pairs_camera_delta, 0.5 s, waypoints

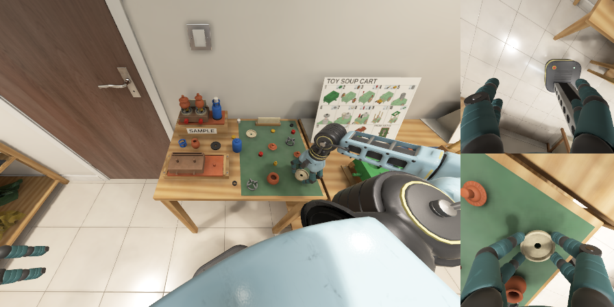R 299 85 637, 0 60 80, 51 68 -52, 38, tips 19 -26 131, 19 28 131, -19 28 131, -19 -27 131. L -404 217 255, 0 61 79, 88 -37 29, 112, tips 19 66 131, 19 -66 131, -19 -66 131, -19 66 131. Base. Head -28 53. Camera 593, 0 -61 -80

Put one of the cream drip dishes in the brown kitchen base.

R: position x=-182 y=-59 z=-53 rotation rx=+0.2 ry=-15.1 rz=-19.8 grip=-15 thumb thumb_x=+0 thumb_y=+6 thumb_z=-1 index index_x=+0 index_y=-10 index_z=-2 middle middle_x=+0 middle_y=-10 middle_z=-2 ring ring_x=+0 ring_y=+10 ring_z=-2 | L: position x=+0 y=+0 z=+0 rotation rx=+0.1 ry=+0.0 rz=+0.0
